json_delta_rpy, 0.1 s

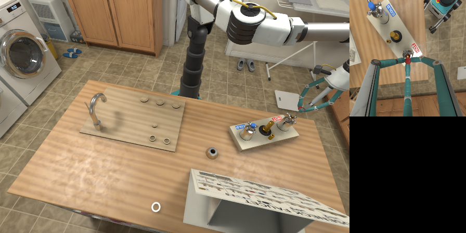R 688 10 169, -7 -8 -99, -13 99 -7, 12, tips 0 -14 199, 13 8 199, -6 4 199. Base. Camera 756 -696 698, -47 35 -81, 55 84 5

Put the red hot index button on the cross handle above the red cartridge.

{"arm": {"position": {"x": 0.0, "y": -0.4, "z": 0.0}, "grip": 0.00}}
